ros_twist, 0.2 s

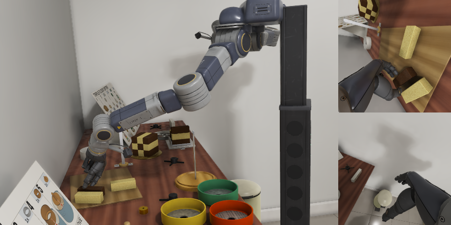R 319 -404 346, 12 5 -99, 29 -96 -2, 96, tips 15 -12 123, 21 106 124, 4 106 125, -13 107 122, -28 104 102. L 537 502 49, 42 36 -83, -27 93 26, 38, tips 15 -20 124, 24 -73 125, 7 -73 125, -10 -40 66, -22 -39 60. Base. Camera -161 1474 515, 36 -91 -20, -93 -35 -7

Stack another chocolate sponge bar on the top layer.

right_twist: {linear: {x: 0.000, y: 0.000, z: 0.000}, angular: {x: 0.00, y: 0.00, z: 0.00}}
right_gripper: {position: 0.096}
right_thumb: {thumb_x: 0.000, thumb_y: 0.000, thumb_z: 0.000}
right_index: {index_x: 0.000, index_y: 0.000, index_z: 0.000}
right_middle: {middle_x: 0.000, middle_y: 0.000, middle_z: 0.000}
right_ring: {ring_x: 0.000, ring_y: 0.000, ring_z: 0.000}
right_little: {little_x: 0.000, little_y: 0.000, little_z: 0.000}
left_twist: {linear: {x: 0.001, y: -0.001, z: -0.037}, angular: {x: 0.00, y: 0.00, z: 0.00}}
left_gripper: {position: 0.029}
left_thumb: {thumb_x: 0.000, thumb_y: -0.023, thumb_z: 0.000}
left_index: {index_x: 0.000, index_y: 0.018, index_z: 0.000}
left_middle: {middle_x: 0.000, middle_y: 0.020, middle_z: 0.000}
left_ring: {ring_x: 0.000, ring_y: 0.000, ring_z: 0.000}
left_little: {little_x: 0.000, little_y: 0.000, little_z: 0.000}
cmd_vel: {linear: {x: 0.000, y: 0.000}, angular: {z: 0.00}}
